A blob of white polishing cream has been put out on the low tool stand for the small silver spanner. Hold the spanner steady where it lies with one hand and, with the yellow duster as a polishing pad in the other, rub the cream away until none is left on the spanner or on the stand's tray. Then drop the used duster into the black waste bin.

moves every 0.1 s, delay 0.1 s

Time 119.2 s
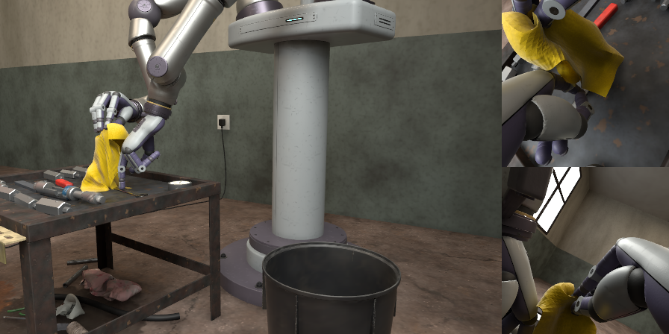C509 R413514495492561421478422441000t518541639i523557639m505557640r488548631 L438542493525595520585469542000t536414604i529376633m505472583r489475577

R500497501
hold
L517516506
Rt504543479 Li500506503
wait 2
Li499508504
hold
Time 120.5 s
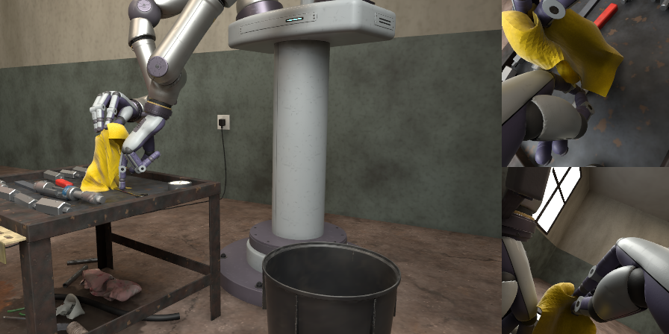C509 R413514495492561421478422441000t518541639i523557639m506557640r488548631 L438542494524595520586469542000t536414604i529375632m505472583r489475577

Li499508503
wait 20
Li499508503
R498497497500500500500
R493498491502501499500
R489499485504501498500
R489499484505501498500
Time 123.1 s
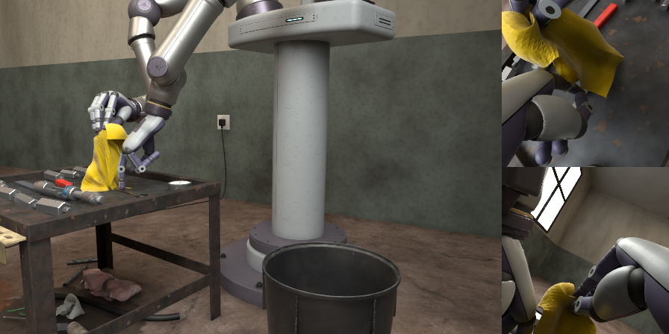C509 R411514493493564423477424439000t518541639i523557639m505557640r488548631 L438542493524595520586469542000t536414604i529376633m506472583r489475577

R489500485505501498500
R489501485505501498500
R489502485505501498500
R488503486505501498500 Li499508504
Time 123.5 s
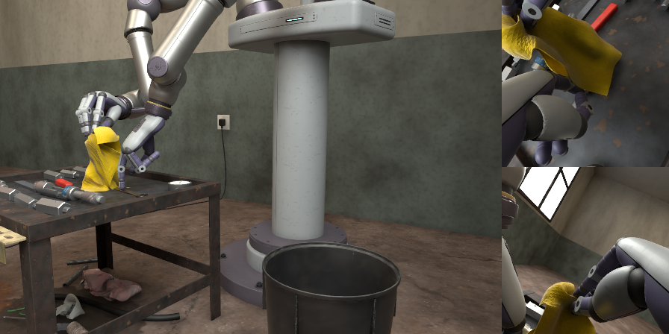C509 R407516487495570429474431433000t518541639i523557639m506557640r488548631 L438542493524595520586469542000t536414604i529376632m506472583r489475577

R487504487505501498500
R487505487505501498500
R487506487505501498500 Li500507503
R487507488505501499500 Li499509503
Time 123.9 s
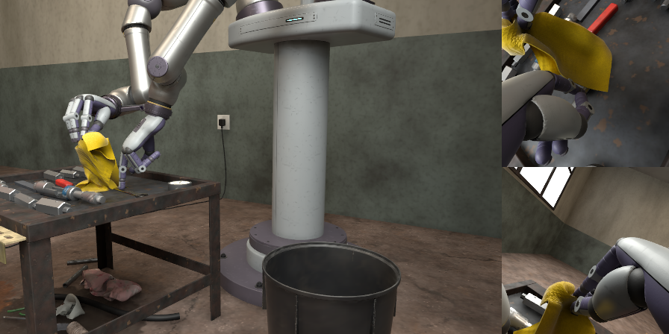C509 R402519481497576435471438428000t519541639i523557639m505557640r488548631 L438542493524595520585469542000t536414604i530374632m505472583r489475577

R489506490504501499500
R494503495 Li499509503
R499503499501501500500 Li499511504
Li499512504
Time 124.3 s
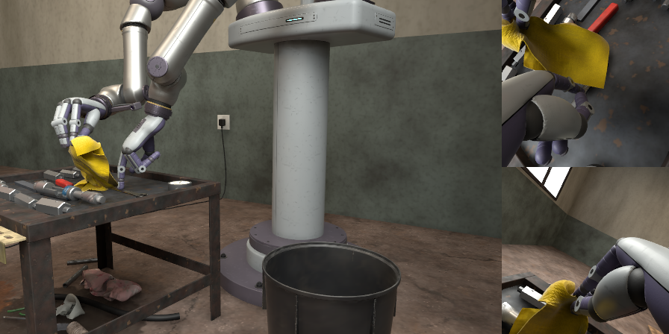C509 R399521478498579439469442425000t519542639i523557639m505557640r488548631 L438542493524595520585469542000t536414604i530373632m505472583r489475577

R500501500
Li499513505
Li499512505
Li499513505
hold
Li499514505
L518516507i499514506
Li499514506
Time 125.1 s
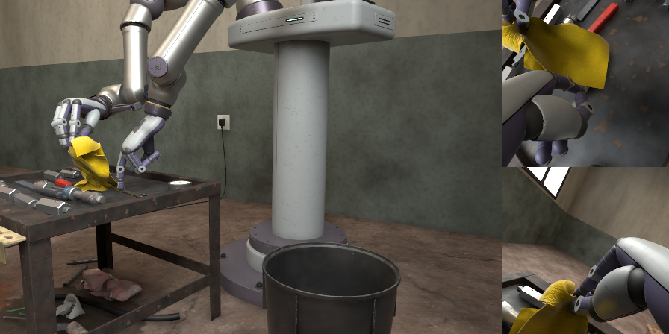C509 R399521478497580439469442425000t519542639i523557639m505557640r488548631 L438542493524595520585469542000t536414604i530374632m506472583r489475577

Li499515506
Li499514505
Li499513505
hold
Li499514505
Li499514505
hold
Li499515505
hold
Li499516505
Li499517505
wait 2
